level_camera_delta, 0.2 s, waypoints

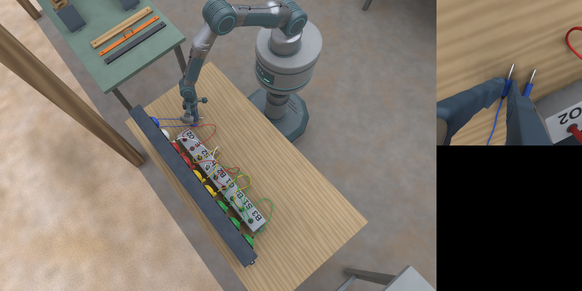R -255 1370 685, -1 98 -18, -4 -18 -98, 10. Base. Camera 1382, -9 93 36, 100 9 0

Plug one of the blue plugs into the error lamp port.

R507501506500497500490 B500500500
